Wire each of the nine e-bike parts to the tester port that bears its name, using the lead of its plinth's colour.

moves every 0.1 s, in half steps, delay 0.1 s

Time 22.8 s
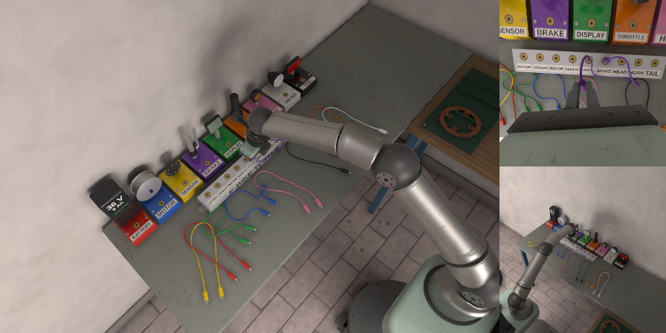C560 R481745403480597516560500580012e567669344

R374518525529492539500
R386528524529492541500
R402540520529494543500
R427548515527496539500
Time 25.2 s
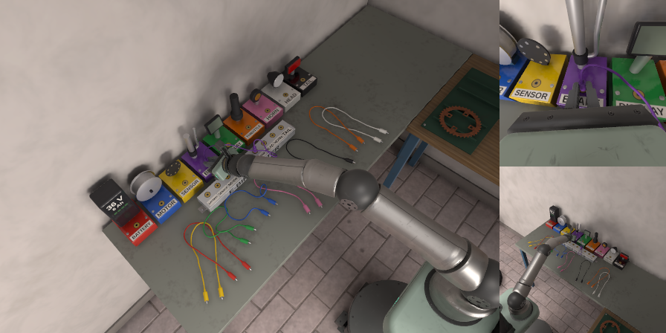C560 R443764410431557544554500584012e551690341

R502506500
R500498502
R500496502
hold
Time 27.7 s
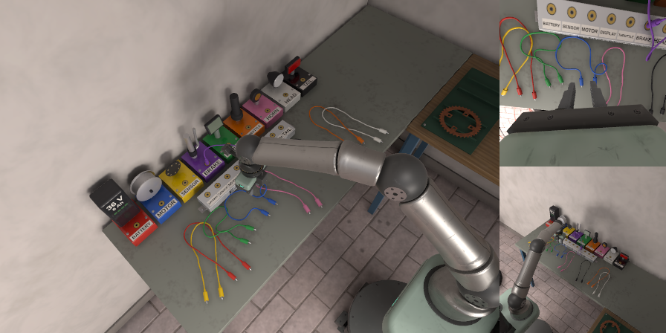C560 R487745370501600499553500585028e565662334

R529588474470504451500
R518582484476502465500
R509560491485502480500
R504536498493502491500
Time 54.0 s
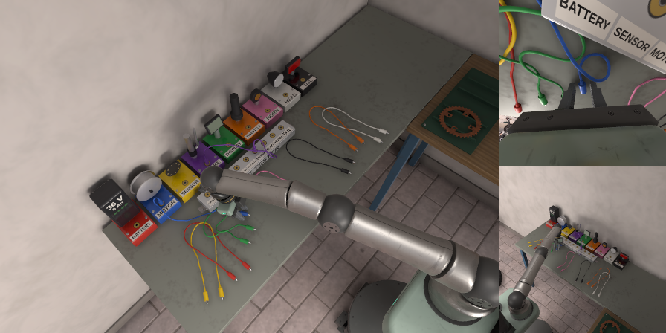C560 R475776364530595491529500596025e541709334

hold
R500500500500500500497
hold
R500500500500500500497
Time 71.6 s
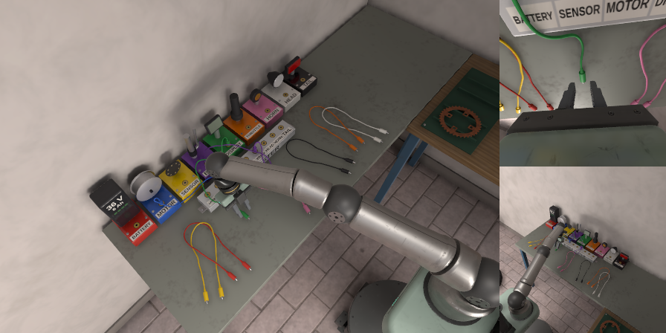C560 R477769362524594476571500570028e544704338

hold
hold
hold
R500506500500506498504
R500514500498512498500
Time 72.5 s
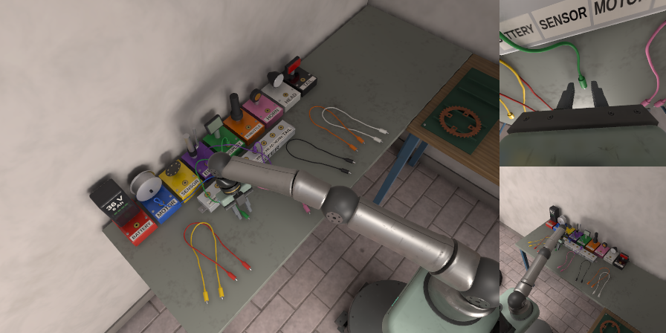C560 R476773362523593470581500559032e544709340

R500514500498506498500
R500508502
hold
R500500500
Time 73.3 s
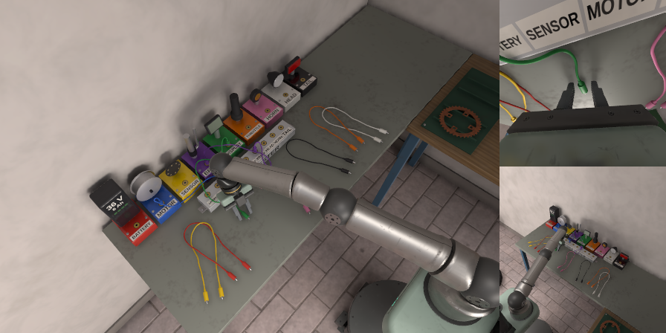C560 R476776362522592467583500556032e544713340

hold
hold
R500496500
R498476504507496505500
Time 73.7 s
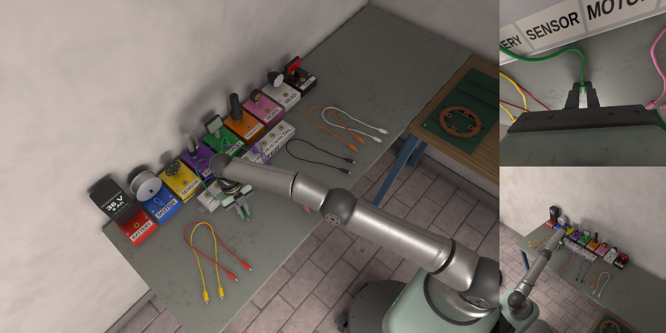C560 R476776362522592467583500556012e544713340

R497454510518492512500
R498442518527484521500
R495442529534478528500
R495444539536476532500
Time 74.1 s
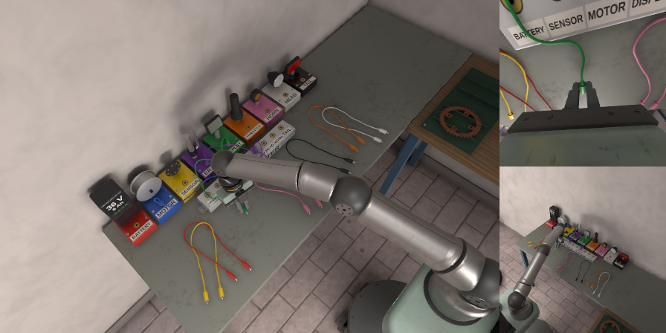C560 R476766365513598483578500563012e548694339

R493450545534476532500
R490458554532476534500
R489464558533476536500
R489470562531478539500
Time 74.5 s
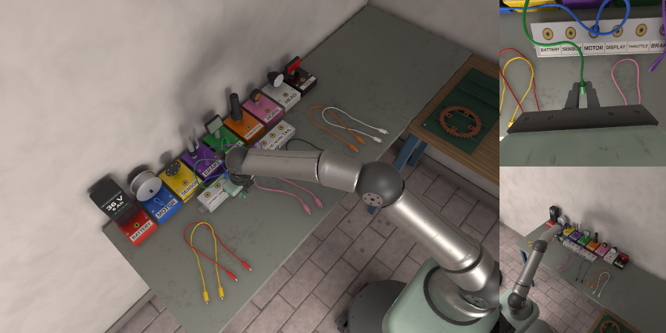C560 R474756376488599510564500577012e558672336

R488476564529480541500
R488484566529488543500
R486490566529496543500
R488500564530502545500
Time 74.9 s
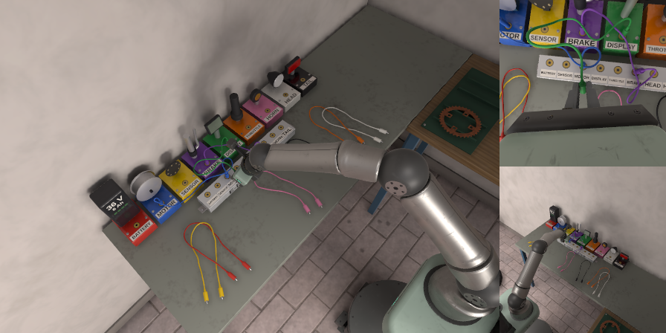C560 R472751390457586528555500584012e568661336

R489508560530506545500
R490518550530506545500
R489526542529504543500
R494528531527504537500
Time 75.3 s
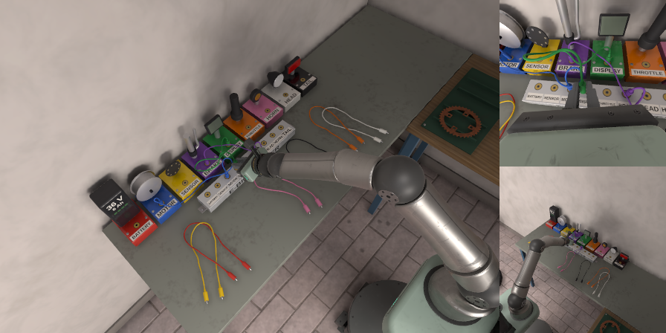C560 R469754402434559546557500582012e565662333

R496528519522504530500
R497522508514502518500
R498512502
R500504500
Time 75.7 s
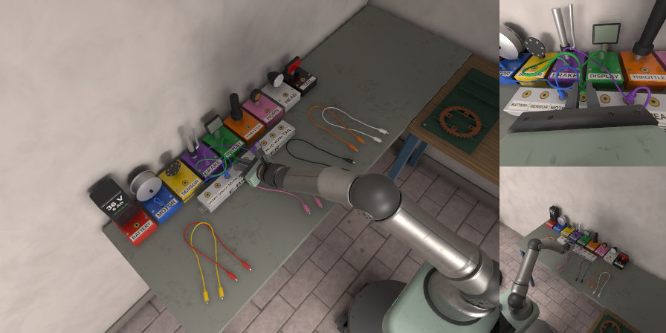C560 R469760406426540554558500581012e555670328

hold
hold
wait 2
R500508500e491508495
R500516500
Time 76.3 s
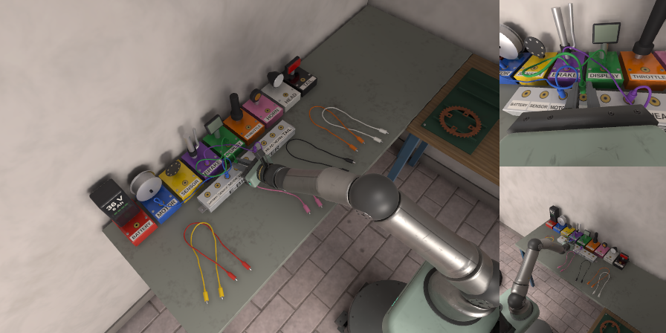C560 R469760406426540554558500581012e554671328

R500520498
R500520498
R500524498
R502534498
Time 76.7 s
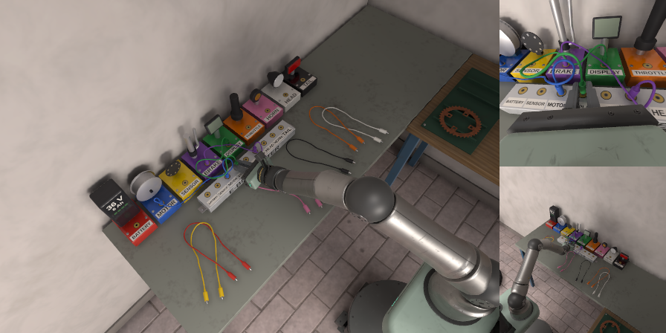C560 R469763406425539554558500581012e552674327

R502546498
R502556498
R502548500
R502544500
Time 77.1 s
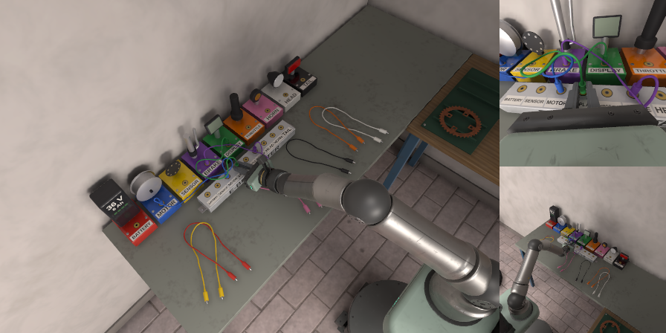C560 R469765405424536554558500581012e551676327

R500532500
R500518502
R498510502
R498502502
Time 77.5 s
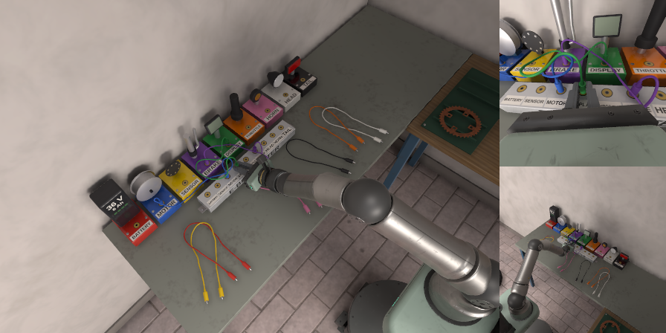C560 R469765405425537554558500581012e551675327

hold
R500500502
hold
hold
R502514500498500498500
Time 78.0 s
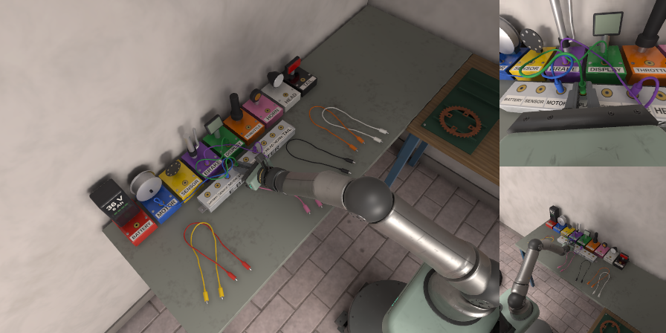C560 R469765405425540553558500581012e552674328

R502526500498500496500
R504538498497500494500
R504546498495502491500
R504546498
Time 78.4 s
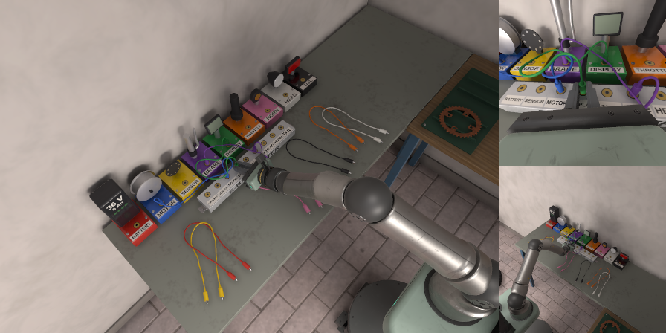C560 R469765405425539554558500581012e551675328

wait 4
R504548498
R504550498
R504552498
R504548498493500491500
R504532498495500493500
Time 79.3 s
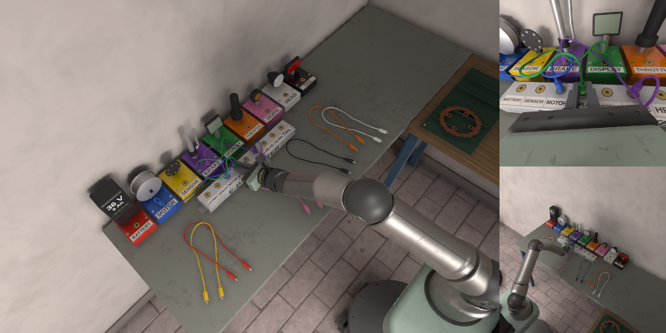C560 R469765405425539554559500581012e551675328

R502516500497500494500
R502506500498500496500
R500500500498500498500
R500498500
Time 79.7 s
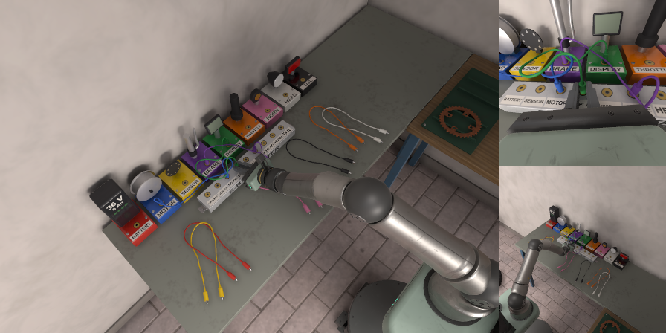C560 R469765405425539554559500581012e552675328

hold
hold
R502498500502500500516
hold
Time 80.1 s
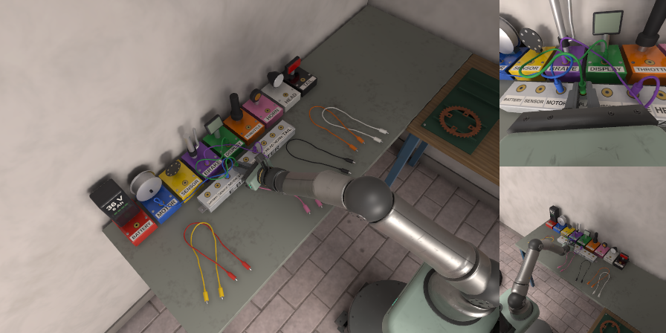C560 R469765405426540553559500581012e552674328

hold
hold
R505486495
R518460486
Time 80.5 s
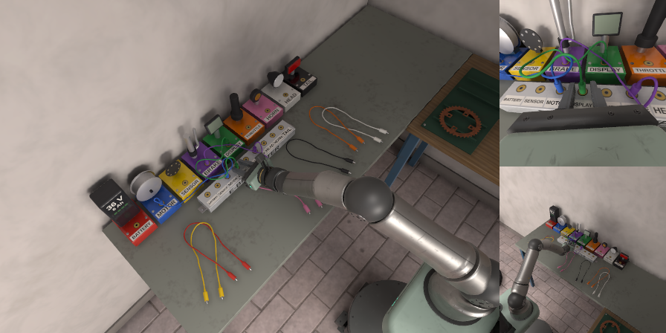C560 R469765405426540554559500581028e552674328

R539430473
R562412460
R579412454493502493500
R591426451483504480500
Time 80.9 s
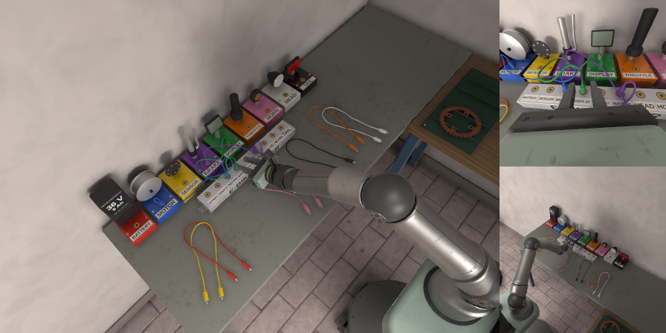C560 R478751400426540554558499581028e561660322

R585448456476502469500
R568474466474502465500
R556488477474504465500
R556490477471504461500
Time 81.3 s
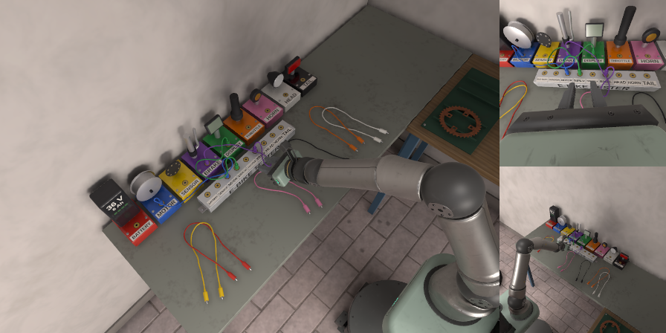C560 R495739390437561547560500580028e582643317

R569494472464508456500
R579502466458514451500
R580512462454518449500
R578522464452520451500
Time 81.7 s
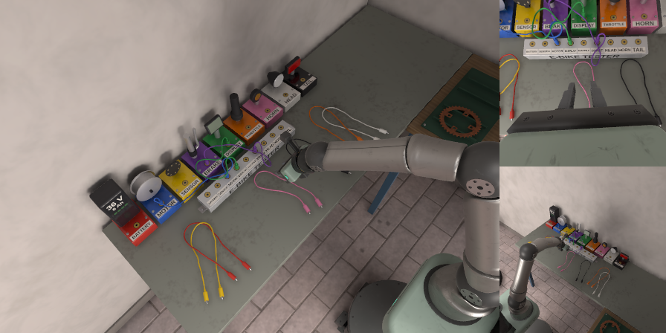C560 R510738384464588532565500576028e596639325

R577532467450522454500
R571542471450524456500
R565550474449524458500
R560560477447522460500
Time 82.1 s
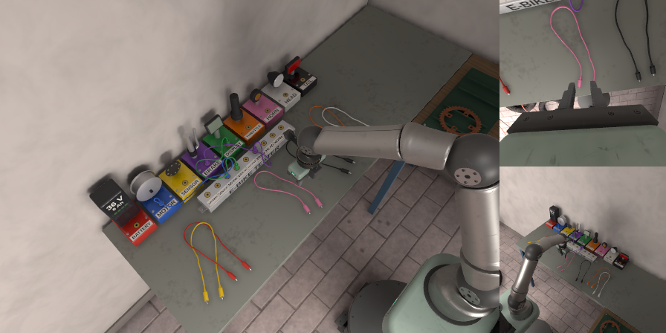C560 R527744376500600500577500564028e593643332

R552568482445522462500
R541572485448520466500
R527570491457518475500
R515560494470514483500
